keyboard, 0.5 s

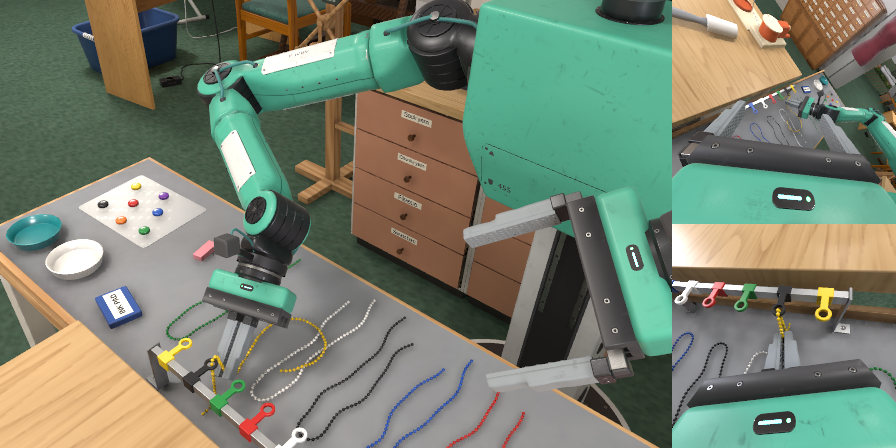R -136 612 498, -29 60 -75, -93 0 36, 3. L 127 324 330, -85 50 18, -4 -40 91, 110. Camera 1453, 1 60 80, 100 -1 0

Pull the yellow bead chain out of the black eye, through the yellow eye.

R> d8 r61 w19 k1 e1 l2 x3
